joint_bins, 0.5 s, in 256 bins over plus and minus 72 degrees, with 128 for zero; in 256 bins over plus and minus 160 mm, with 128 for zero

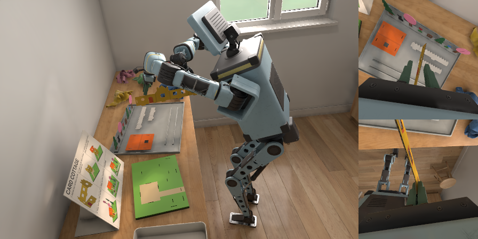R joints 128 20 -93 105 -61 102 -126, 371 -79 219, -32 -20 -93, 53 -85 0, 1. L joints 140 11 -112 73 -82 81 -90, 624 84 248, 30 17 -94, 51 -86 0, 30. Torso joints 417. Base. Camera -99 1397 1036, 30 -77 -57, -95 -30 -10

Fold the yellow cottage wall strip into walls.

128 128 128 128 128 128 128 0 122 125 123 123 126 121 127 69 128 128 128 128
